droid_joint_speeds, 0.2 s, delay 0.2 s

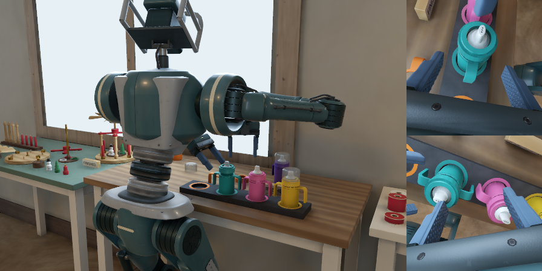R joints 80 50 -79 140 -92 97 -125, 285 -156 168, 0 0 -100, 56 -83 0, 78. L joints 62 34 -89 135 -126 51 12, 256 -60 123, 0 -71 -70, -100 0 -1, 82. Torso joints 397. Base. Camera -850 -695 483, 83 52 -19, 53 -85 0

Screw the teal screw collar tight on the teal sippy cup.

[-0.07, -0.14, -0.09, 0.00, -0.13, -0.05, -0.03, 0.29, -0.08, 0.25, -0.30, -0.24, 0.64, -0.92, -0.95, 0.25, 0.018, 0.000, 0.000, 0.00]
